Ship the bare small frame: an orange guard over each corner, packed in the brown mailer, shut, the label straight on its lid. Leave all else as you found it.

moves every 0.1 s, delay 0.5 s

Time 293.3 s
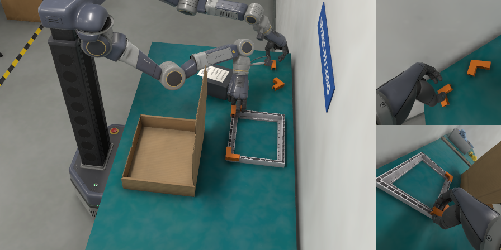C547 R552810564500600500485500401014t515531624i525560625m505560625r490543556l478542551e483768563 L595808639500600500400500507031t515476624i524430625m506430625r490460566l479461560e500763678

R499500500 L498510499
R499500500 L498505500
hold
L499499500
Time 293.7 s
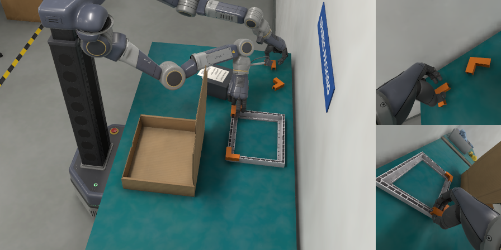C547 R552811564500600500485500401014t515531624i524560625m506560625r490543556l478542551e483768563 L596813639500600500400500507031t515476624i524430625m506430625r490460566l479461560e499765677

hold
Lt500496500i500504500m500504500
R499502500 Li500505500m500505500
R498504500 Lt500496500i500505500m500505500
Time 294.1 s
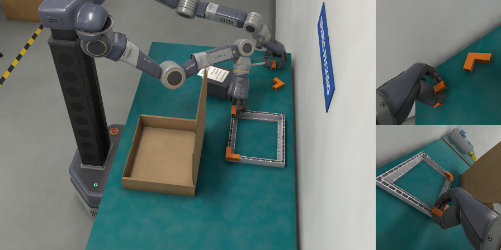C547 R552811564500600500485500401014t515531624i524560625m506560625r490543556l478542551e483768563 L596818639500600500400500507031t515476624i524430625m506430625r490460566l479461560e498766676

R498505500 Lt500496500i500505500m500505500
R499505499 Li500505500m500505500
R499505499 Lt500497500i500505500m500505500
R499505500 Lt500497500i500506500m500506500
R499505500 Lt500499500i500501500m500501500
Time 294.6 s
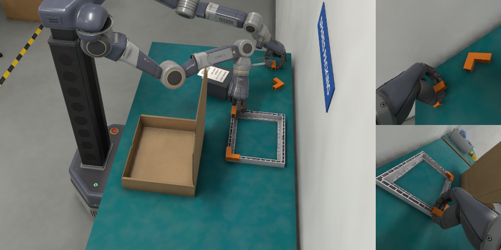C547 R552812564500600500485500401014t515531624i524560625m506560625r490543556l478542551e483768563 L596818639500600500400500507024t515473624i524434625m506434625r490460566l479461560e498766676

Lt500492498i499503499m500503498r500500499l500499499
Rt501512497i499494499m500494498 Lt501485495i499505497m500505496r500500497l500500497
Rt500503499i500498499m500498499 Lt502482494i498508497m500508496
Rt500499500i500501500m500501500 Lr500500497l501500497
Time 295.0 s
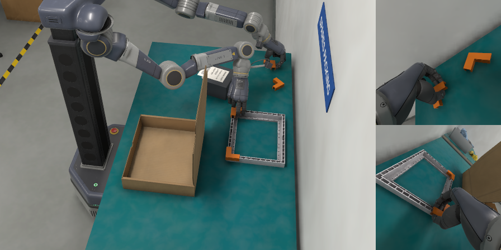C547 R552815564500600500485500401014t515531624i524560625m506560625r490543556l478542551e483768564 L596818639500600500400500507016t515471624i524439626m506439626r490460566l479461560e498766676

Rt500498500i500502500m500502500 Li498509497m499509496r500500497l501499497
Rt500497500i500504500m500504500
Rt500496500i500504500m500504500 Lr500500497l500500498
Rt500497500i500504500m500504500r500500501l500500501 Lt501484495m500509497r500500497l500500498
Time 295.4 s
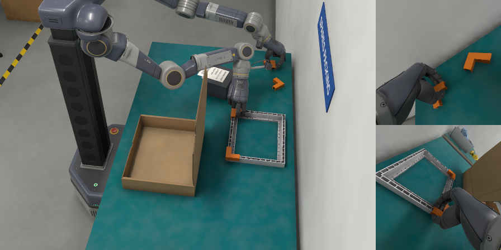C547 R552815565500600500485500401014t515531624i524560625m506560625r490543556l478542551e483768564 L596818639500600500400500507014t515469624i524440625m506439625r490460564l479461558e498766676

Rt500499500i500503500m500503500r500500503l500498504
Ri500502500m500502500r500499504l500499503 Lm500508497r500499497l500499498
Rr500498507l501498505
Ri499501500m500501500r500499504l501500503
